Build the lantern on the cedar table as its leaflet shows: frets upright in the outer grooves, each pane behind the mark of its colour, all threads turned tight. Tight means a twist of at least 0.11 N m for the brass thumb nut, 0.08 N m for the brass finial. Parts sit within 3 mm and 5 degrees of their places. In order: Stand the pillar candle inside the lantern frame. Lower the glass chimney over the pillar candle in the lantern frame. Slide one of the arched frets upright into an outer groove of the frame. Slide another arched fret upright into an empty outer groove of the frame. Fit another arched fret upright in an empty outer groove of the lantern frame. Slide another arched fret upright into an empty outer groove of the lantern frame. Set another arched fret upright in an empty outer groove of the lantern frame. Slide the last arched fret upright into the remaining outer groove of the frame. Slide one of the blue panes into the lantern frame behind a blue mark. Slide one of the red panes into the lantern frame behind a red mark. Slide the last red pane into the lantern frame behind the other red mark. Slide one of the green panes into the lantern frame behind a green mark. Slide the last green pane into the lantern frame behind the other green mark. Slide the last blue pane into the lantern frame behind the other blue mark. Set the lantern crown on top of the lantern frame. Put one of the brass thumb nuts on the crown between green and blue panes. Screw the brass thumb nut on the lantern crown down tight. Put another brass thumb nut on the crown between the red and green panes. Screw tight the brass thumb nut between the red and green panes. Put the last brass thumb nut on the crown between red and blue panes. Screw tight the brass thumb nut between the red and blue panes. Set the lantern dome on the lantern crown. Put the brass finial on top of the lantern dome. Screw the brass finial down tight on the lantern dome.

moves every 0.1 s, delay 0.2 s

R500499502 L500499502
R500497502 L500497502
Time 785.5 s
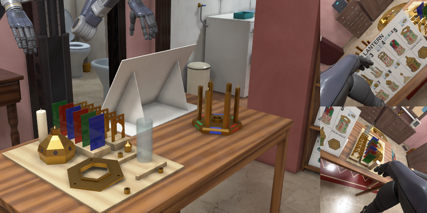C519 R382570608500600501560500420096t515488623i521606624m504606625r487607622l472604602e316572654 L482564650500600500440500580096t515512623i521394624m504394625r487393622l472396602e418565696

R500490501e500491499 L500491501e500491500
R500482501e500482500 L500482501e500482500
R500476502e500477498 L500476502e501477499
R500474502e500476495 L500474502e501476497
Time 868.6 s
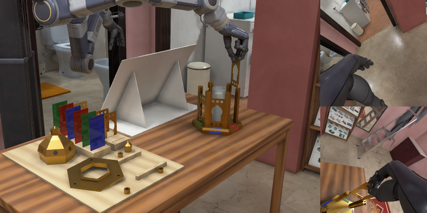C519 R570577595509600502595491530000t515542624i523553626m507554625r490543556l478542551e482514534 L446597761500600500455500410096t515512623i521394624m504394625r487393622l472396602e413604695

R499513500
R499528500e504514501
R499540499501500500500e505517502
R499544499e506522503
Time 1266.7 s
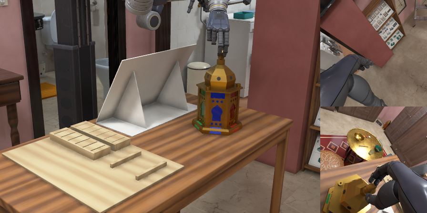C519 R556569589500600500513500401026t515526625i524566625m506567625r490543556l478541551e481526583 L551551766500600500415500447096t515512623i521394624m504394625r487393622l472396602e488559727

R498500500501443500500r500500502l500500502e460505463
R498500501501443500500r500500502
R499499500501445500500e467496472
R499499500501450500500r500500502l500500502
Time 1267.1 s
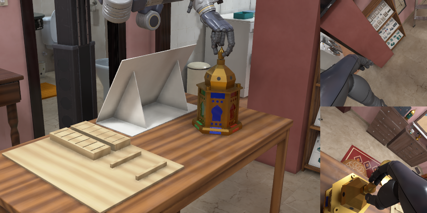C519 R556569589499600500584501445026t515526625i524567626m506567625r490542561l478541555e464528566 L551551766500600500415500447096t515512623i521394624m504394625r487393622l472396602e488559727

R499498499501454499500r500500502
R500498499501456499500
R500498499501458500500r500500502l501500501
R500498499501459500500m501500500r500499501
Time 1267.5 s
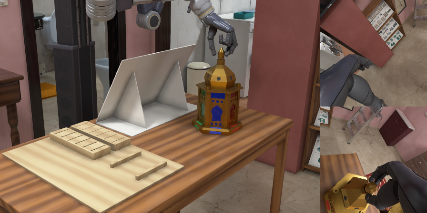C519 R555569589499600499599501514027t515526625i524568626m506568625r490542563l478541557e456524559 L551551766500600500415500447096t515512623i521394624m504394625r487393622l472396602e488559727

R500499500501459500500r500499501
R500499500501457500500r500499501l500499501
R500499500501455500500r500499501e533484513
R499498500500454499500
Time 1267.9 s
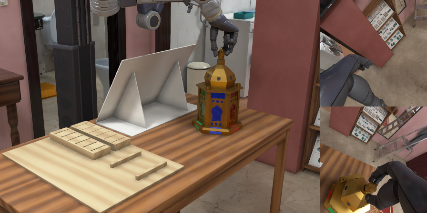C519 R556569589499600500572501569027t515526625i524567626m507568625r490541564l478540557e463521560 L551551766500600500415500447096t515512623i521394624m504394625r487393622l472396602e488559727

R499498500500455499500
R499499501500462500500
R499499501500472500500m499500500
R498499500500486500500l501500501
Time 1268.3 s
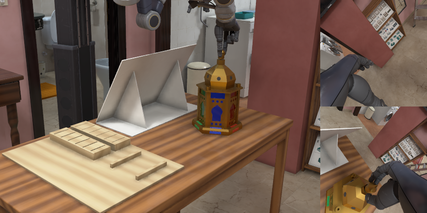C519 R556569589500600500517500599026t515526625i524567626m507568625r490540565l478540558e480512570 L551551766500600500415500447096t515512623i521394624m504394625r487393622l472396602e488559727

R498499499500496500500r500500501
hold
hold
Rt500506500i500494500m500495500l500499501
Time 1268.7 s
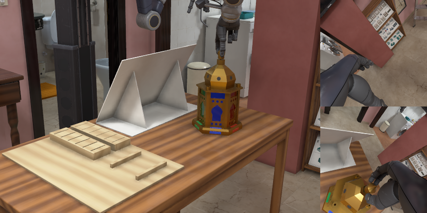C519 R556569589500600500504500600026t515526625i524567626m506568625r490540566l479540559e485509574 L551551766500600500415500447096t515512623i521394624m504394625r487393622l472396602e488559727

hold
Rt500506500i500494500m500495500
Rt500503499i499498499m500499499
Rt500508498i499497499m500498499r500500499l500501499
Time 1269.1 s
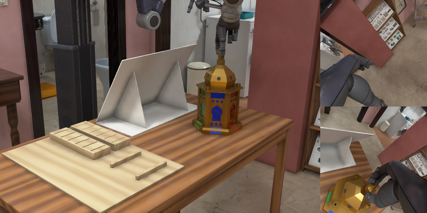C519 R556569589500600500504500600020t515529625i524564626m506564626r490540566l479539560e485509574 L551551766500600500415500447096t515512623i521394624m504394625r487393622l472396602e488559727

Rt501512496i499495498m500496498r500500497l501500497
R498500500500503500500t501512496i499493498m500495498
R498500500499516500500t501512497i499492498m500494498r500500497l501500497
R497500500499531499500t501512497r500500497l501500497e464519469
R497500499500543499500
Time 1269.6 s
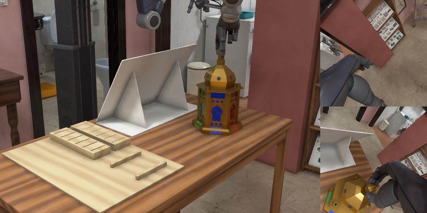C519 R556569589499600499514501599019t515530624i524564626m506564625r490540563l479539557e481511571 L551551766500600500415500447096t515512623i521394624m504394625r487393622l472396602e488559727

R497500499500548499500r500500497l500500498
R498500499500548499500e462515481
R498501500501546499500t502512497r500500497l500500498e470515489
R498501501501545499500e478527504
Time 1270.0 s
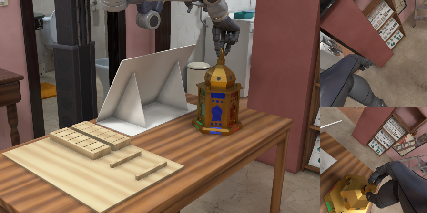C519 R556569589500600499573501569019t514530624i524564626m506565625r491540560l479539554e463520560 L551551766500600500415500447096t515512623i521394624m504394625r487393622l472396602e488558727

R499500501500546500500e487536518
R499500500500548500500t503512497r499501499l500501499
R498500500499549500500
R498500500499549500500
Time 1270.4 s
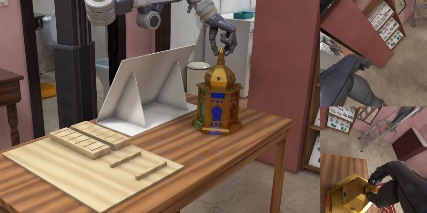C519 R556569589500600501600500507019t514530624i524564626m506565625r490540558l479539552e456532564 L551551766500600500415500447096t515512623i521394624m504394625r487393622l472396602e488559727

R499500499499551500500r500501499l500501499
R499500499499553501500
R499500499499554501500e538494529
R499500500499554500500r500502499l500501499
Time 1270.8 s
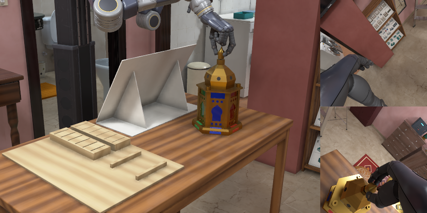C519 R556569589500600501577501437019t516530625i525564626m506564625r490541557l478541551e465535574 L551551766500600500415500447096t515512623i521394624m504394625r487393622l472396602e488559727

R499500499499554500500
R498499499500554500500e541480536
R498499499500553501500
R499499499500550500500
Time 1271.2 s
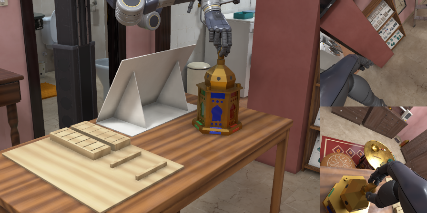C519 R556569589500600501507501400019t516530625i524563626m506564625r490543556l478542551e481530588 L551551766500600500415500447096t515512623i521394624m504394625r487393622l472396602e488558727

R498500500499544500500
R498499499499536500500
R497499499500522500500
hold
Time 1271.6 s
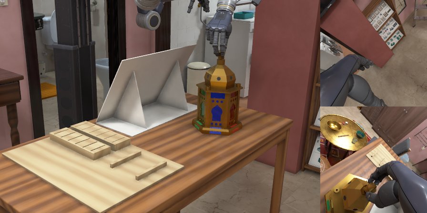C519 R556569589500600500444500417019t515530625i524563626m506564625r490543556l478542551e494517603 L551551766500600500415500447096t515512623i521394624m504394625r487393622l472396602e488558727

R497499499500501500500
hold
hold
Rt501510497i499494498m500496498
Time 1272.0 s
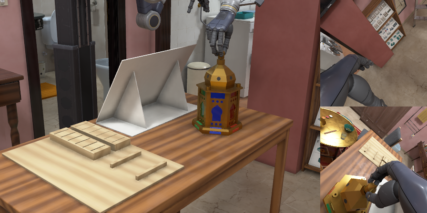C519 R556569589500600500438500421019t516530625i524563626m506564625r490543556l478542551e495515605 L551551766500600500415500447096t515512623i521394624m504394625r487393622l472396602e488558727

R498499499500498500500t500504499i499498499m500498499
R498499499500491500500t500499500i500501500m500501500
R498499499500483500500t500498500i500502500m500502500
R497499499500471500500t500497500i500503500m500504500e482524476
R497499500500462500500t500497500i500503500
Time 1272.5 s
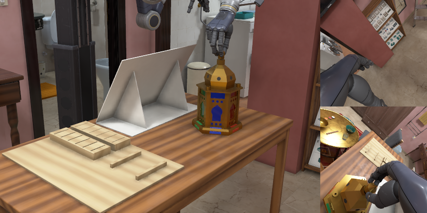C519 R556569589500600500446500416021t516529625i524565626m506565625r490543556l478542551e493519601 L551551766500600500415500447096t515512623i521394624m504394625r487393622l472396602e488558727

R497500500500455500500m500502500
R499500500501449500500t500499500i500502500r500499502l500499501e466523463
R499500500501445500500i500501500m500499500r500497503l501498505
R498500500500443500500i499500500r500498506l500499504e460515463
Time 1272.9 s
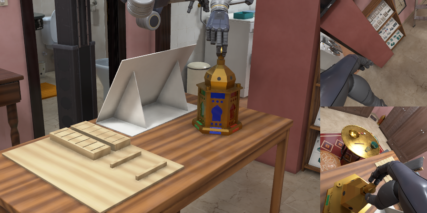C519 R556569589500600500503500400027t516525625i524568626m506568625r490543556l478542551e480530587 L551551766500600500415500447096t515512623i521394624m504394625r487393622l472396602e488559727

R498499500500443500500t499500500r500499504l501498504
R498499500500443500500t499501500l500499504
R498499500501444500500r500501504l501499504e467500474
R499499500501447500500l500501503
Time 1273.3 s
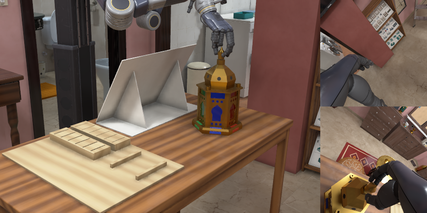C519 R556569589499600500577501436027t515525625i524568626m506567625r490540561l478539555e463536573 L551551766500600500415500447096t515512623i521394624m504394625r487393622l472396602e488559727

R499499499501450499500r500500502l501500502
R500499499501453499500r500499501l500500501
R500499499501454500500m501500500r500499501
R500498499501454500500
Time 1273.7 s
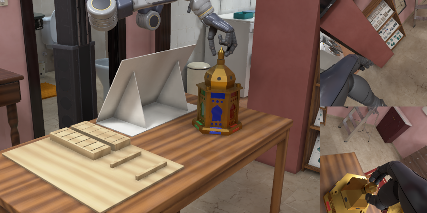C519 R555569589499600499600501509026t515526625i524568626m506567625r490541565l479539559e456532565 L551551766500600500415500447096t515512623i521394624m504394625r487393622l472396602e488559727

R500498499501454500500
R499499500501453500500
R499499500501452500500
R499499500500453500500m499500500
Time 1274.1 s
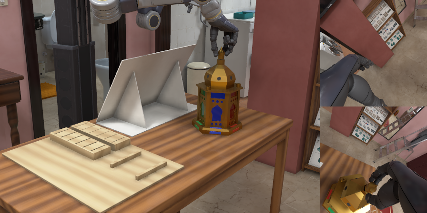C519 R556569589499600499571501571026t515526625i523568626m507568625r490540565l478539560e465524564 L551551766500600500415500447096t515512623i521394624m504394625r487393622l472396602e488559727

R499498501500460499500
R499498501500469499500
R498499500500482500500
R498499500500493500500
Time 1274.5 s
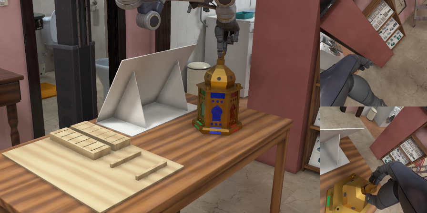C519 R556569589500600500515500599027t515526625i523568626m506568625r490540565l478539560e482513573 L551551766500600500415500447096t515512623i521394624m504394625r487393622l472396602e488559727

hold
hold
hold
hold
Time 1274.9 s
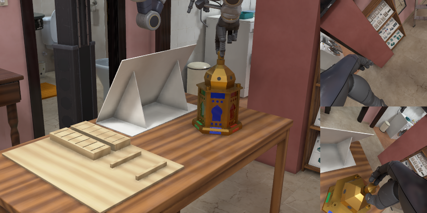C519 R556569589500600500504500600027t515526625i523568626m506568625r490540565l478539560e485512575 L551551766500600500415500447096t515512623i521394624m504394625r487393622l472396602e488559727

Rt500506500i500494500m500495500
hold
Rt500506500i500493500m500495500
Rt500503499i500497499m500499499
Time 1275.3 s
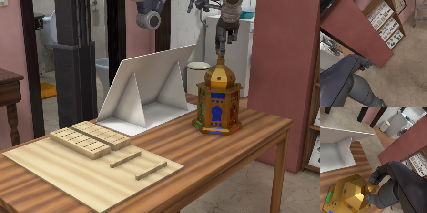C519 R556569589500600500504500600021t515529625i524565626m506565626r490540565l478539560e485512575 L551551766500600500415500447096t515512623i521394624m504394625r487393622l472396602e488559727

Rt501508498i499496499m500498499l501500499
Rt501512496i499494498m500496498r500500497l501500497
R498500499500506500500t501514496i499493498m500494498
R498500499500520500500r500500497e478513481
R498500500499533500500r500500497l501500497
R497500500500543500500
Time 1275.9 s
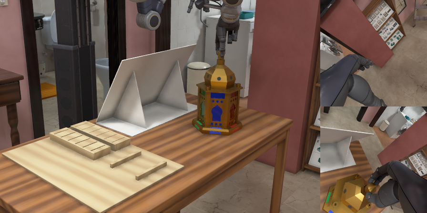C519 R556569589500600500511500599019t514530625i524564626m506564625r490540563l479539557e480514572 L551551766500600500415500447096t515512623i521394624m504394625r487393622l472396602e488558727

R497500499500549499500e455528480
R497500500500551499500t503512497r500500497l500500498e461530491
R498500501500551499500e470536508
R499500501500550499500
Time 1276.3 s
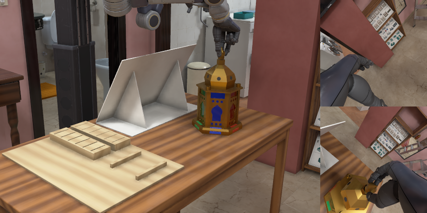C519 R556569589499600499570501572019t514530624i524564626m506564625r491540560l480539554e462527564 L551551766500600500415500447096t515512623i521394624m504394625r487393622l472396602e488559727

R499500500500550500500r499501498l500501499
R499500500500550500500
R499500500500551500500
R499499500499552500500r500501499l500501499
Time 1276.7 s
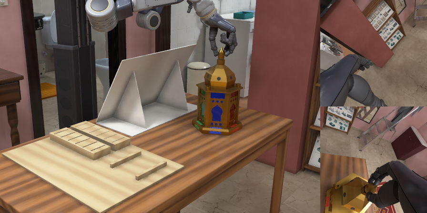C519 R556569589500600500600500505019t515530625i524564626m506564625r490540558l479540553e456537570 L551551766500600500415500447096t515512623i521394624m504394625r487393622l472396602e488559727

R499499500499553500500
R499500500499554500500
R499499500499554501500r500502499l500501499e540487527
R499499499499554501500
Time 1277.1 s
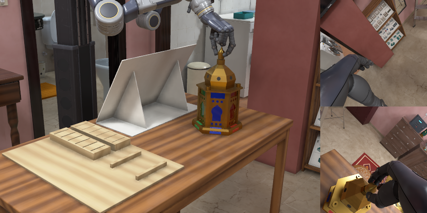C519 R556569589501600501575500433019t515530625i524564626m506564625r490541557l478541552e466539580 L551551766500600500415500447096t515512623i521394624m504394625r487393622l472396602e488559727

R499499499499554501500
R498499500499553501500
R498499499500552501500
R498499499500547500500
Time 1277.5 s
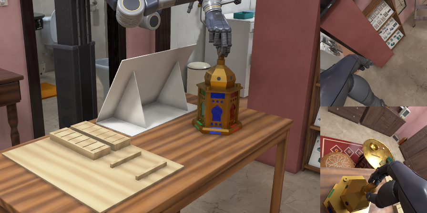C519 R556569589500600500504500400019t515530625i524563626m506564625r490543556l478542551e483530594 L551551766500600500415500447096t515512623i521394624m504394625r487393622l472396602e488559727

R498499500499540500500
R497499500500526500500
R497499500500511500500
hold
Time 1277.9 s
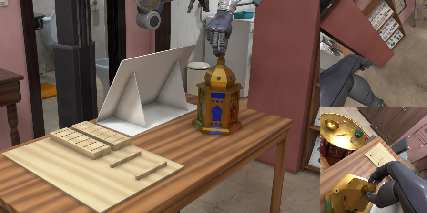C519 R556570589500600500442500418019t515530625i524563626m506564625r490543556l478542551e495517606 L551551766500600500415500447096t515512623i521394624m504394625r487393622l472396602e488559727

hold
Rm500495498
Rt501506499i499497499m500498499
R498499499500498500500t500499500i500501500m500501500
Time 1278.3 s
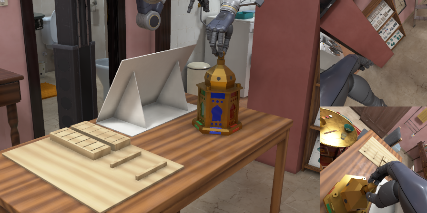C519 R556570589500600500438500421019t515530625i524563626m506564625r490543556l478542551e495516606 L551551766500600500415500447096t515512623i521394624m504394625r487393622l472396602e488559727

R498499499500491500500t500498500i500502500m500502500
R498499499500483500500t500497500i500503500m500503500e489517485
R498499499500472500500t500497500i500503500m500503500
R497499499500462500500m500503500
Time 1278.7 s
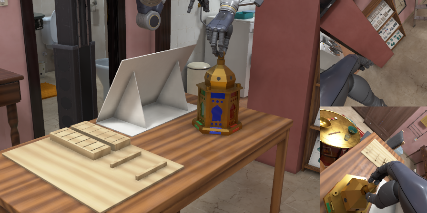C519 R556569589500600500449500414023t515527625i524566626m506566625r490543556l478542551e493520603 L551551766500600500415500447096t515512623i521394624m504394625r487393622l472396602e488559727

R497500500500454500500m500501500r500498504l500498504
R498500500500448500500r500499504l500499503e465526466
R498499500500445500500m500499500r500498507l501498506
R498499500501444500500t500501500
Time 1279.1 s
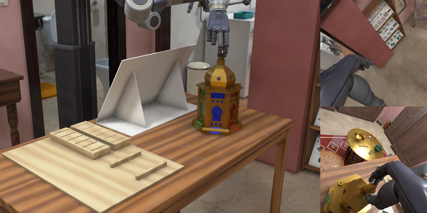C519 R556569589500600500514500401028t515525625i524568626m506568625r490541559l478540553e479533590 L551551766500600500415500447096t515512623i521394624m504394625r487393622l472396602e488559727

R498500500501443500500r500500504l500500503e460513470
R499500500500443500500r500500502l500500502
R499499500500444500500r500500502l500500502
R499499500501446500500e478496477
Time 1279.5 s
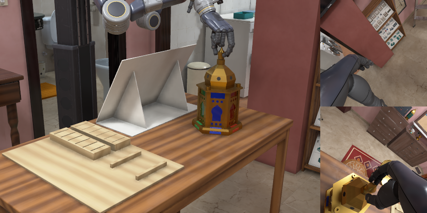C519 R556570589499600500584501445027t515526625i524568626m506568625r490541564l478540558e462539577 L551551766500600500415500447096t515512623i521394624m504394625r487393622l472396602e488558727

R499499499501448500500r500500502
R499499498501450500500
R499499498501451500500
R500498499501451500500
